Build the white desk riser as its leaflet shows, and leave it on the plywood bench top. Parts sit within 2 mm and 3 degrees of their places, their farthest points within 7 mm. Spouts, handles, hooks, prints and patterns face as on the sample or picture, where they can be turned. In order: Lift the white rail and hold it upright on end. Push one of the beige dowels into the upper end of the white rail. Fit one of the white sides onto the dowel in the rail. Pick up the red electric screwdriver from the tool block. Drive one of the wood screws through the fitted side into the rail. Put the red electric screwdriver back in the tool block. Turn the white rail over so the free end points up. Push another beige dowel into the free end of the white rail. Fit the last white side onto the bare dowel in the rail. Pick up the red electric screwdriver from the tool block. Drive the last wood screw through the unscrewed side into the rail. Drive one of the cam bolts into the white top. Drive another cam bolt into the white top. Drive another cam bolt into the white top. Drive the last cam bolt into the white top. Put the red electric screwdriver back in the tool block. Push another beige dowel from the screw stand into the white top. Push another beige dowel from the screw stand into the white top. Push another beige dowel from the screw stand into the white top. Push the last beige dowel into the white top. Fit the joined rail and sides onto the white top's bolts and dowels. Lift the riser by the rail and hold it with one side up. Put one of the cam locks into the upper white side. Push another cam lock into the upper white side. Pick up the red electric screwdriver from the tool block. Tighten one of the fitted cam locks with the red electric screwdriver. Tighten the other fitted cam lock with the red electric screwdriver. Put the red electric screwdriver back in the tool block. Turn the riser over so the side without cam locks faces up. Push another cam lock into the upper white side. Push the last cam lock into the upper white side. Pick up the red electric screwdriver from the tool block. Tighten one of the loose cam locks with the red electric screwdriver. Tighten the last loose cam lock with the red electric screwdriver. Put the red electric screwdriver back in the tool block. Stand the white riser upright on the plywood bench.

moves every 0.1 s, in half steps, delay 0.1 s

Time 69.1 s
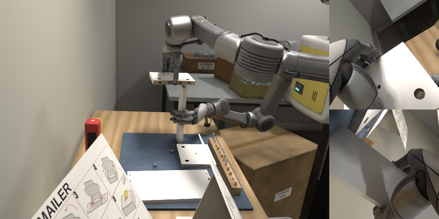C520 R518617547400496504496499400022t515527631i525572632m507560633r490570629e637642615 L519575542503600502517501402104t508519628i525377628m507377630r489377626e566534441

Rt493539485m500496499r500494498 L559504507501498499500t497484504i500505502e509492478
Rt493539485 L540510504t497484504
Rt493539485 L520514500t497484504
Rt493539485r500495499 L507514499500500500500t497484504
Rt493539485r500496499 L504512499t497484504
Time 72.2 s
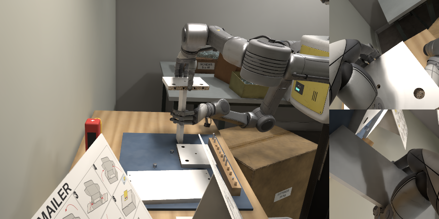C520 R518617547400496504496499400023t515527631i526573633m507561633r490569628e637642615 L529580543502600503519502402104t508518628i525376628m506377629r489377626e568535437

Rt493539485 L506502500t497485504
Rt493539485 Lt497485504
Rt493539485 L503504503t497484504
Rt493539485 L500504503t497484504
Rt493539485 L499504501t497484504
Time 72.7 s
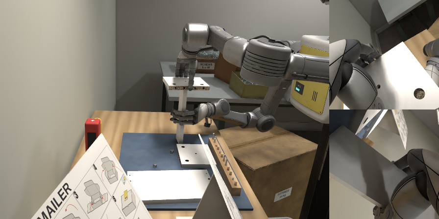C520 R518617547400496504496499400023t515527631i526573633m507561633r490569628e637642615 L530580544502600503519502402104t508519628i525377628m506377630r489378626e567535438

Rt493539485 L499504499t497484504
Rt493539485 Lt497484504
Rt493539485 L503504497t497484504
Rt493539485 Lt497484504
Rt493539485 L503506497t497484504
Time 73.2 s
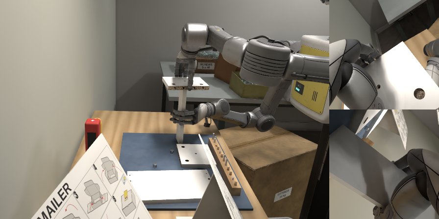C520 R518617547400496504496499400023t515527631i526573633m507561633r490569628e637642615 L529580543502600503519502402104t508519628i525377628m506377630r489378626e567535437

Rt493539485i498485496 Lt497484504
Rt493539485 L503504497t497484504
Rt493539485 Lt497484504
Rt493539485 Lt497484504
Rt493539485i499487498 L501502499t497484504
Rt493539485 L501496499t497484504
Rt493539485 L503488497t497484504
Rt493539485i498485497 L503476497t497484504r501505502
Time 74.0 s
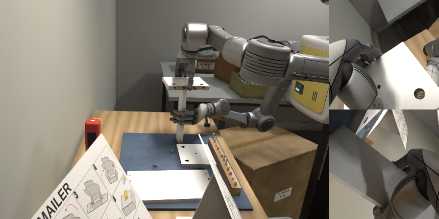C520 R518617547400496504496499400023t515527631i525573633m507561633r490569628e637642615 L529579543503600502519502402104t508519628i525377628m506377630r489378627e567535437

Rt493539485 L496466499t497484504
Rt493539485 L484466498t497484504
Rt493539485i499485496 L459478495500502500500t497484504r500506502
Rt493539485 L434488492500504500500t497484504
Rt493539485 L417496489500504500500t497484504e484506546
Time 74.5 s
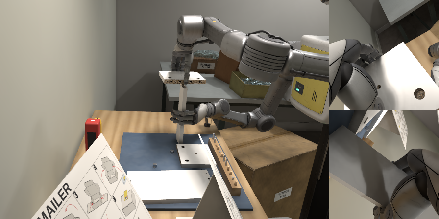C520 R518617547400496504496499400022t515527631i525571632m507561633r490569628e637642615 L521574542503600502517501402104t508519628i525377628m506377630r489377627e566533441

Rt493539485i499487498 L411500488499504501500t497484504e483508555
Rt493539485 L427500490500504503500t497484504e485506551
Rt493539485 L452500493t497484504
Rt493539485i498485497 L476496495500502503500t497484504
Rt493539485i498485496 Lt497484504
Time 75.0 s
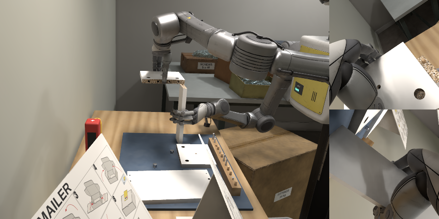C520 R518617548400496504496499400023t515527631i526573633m507561633r490569628e637643615 L505574541503600502514501401104t508519628i525377628m506377630r489377627e564534450

Rt493539485 Lt497484504m501505501
Rt493539485 Lt497484504i499505502
Rt493539485 Lt497484504
Rt493539485i498487498 L513498499t497484504
Rt493539485 L525498500500498500500t497484504
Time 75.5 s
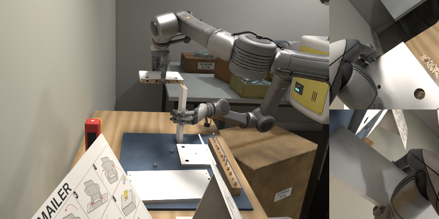C520 R518617548400496504496499400022t515527631i525571632m507561633r490569628e637643615 L505574540503600502514501401104t508519628i525377628m507377630r489377627e564534451

Rt493539485 L544500502t497484504i500505502
Rt493539485i499485496r500496500 L559500504501498499500t497484504
Rt493539485 L569502506501498499500t497483504
Rt493539485r500496499 L572502506501498499500t497483504m500506501
Rt493539485i499487498r500495499 L568504504501498499500t497484504e511494468
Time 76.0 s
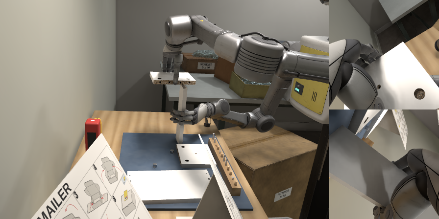C520 R518617547400496504496499400022t515527631i525571632m507561633r490570629e637643615 L520575542503600502516502401104t508519628i525377628m507377630r489377627e566534442

Rt493539485 L564504505t497484504
Rt493539485 L545508504t497484504
Rt493539485i498485497 L525514500t497484504
Rt493539485i498485496 L510514499t497483504
Rt493539485 L504512499t497483504
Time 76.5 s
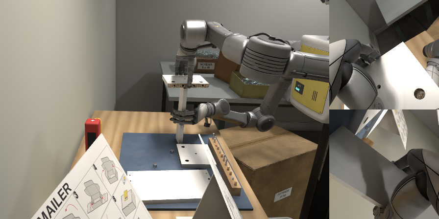C520 R518617547400496504496499400023t515527631i526573633m507561633r490570629e637642615 L529578543504600502517502401104t508519628i525377628m507377630r489377627e567534438

Rt493539485 L503510500t497483504
Rt493539485i499487497 L501508499t497484504
Rt493539485 L501504499t497484504
Rt493539485 L501506499t497483504
Rt493539485 L501506499499498499500t497483504
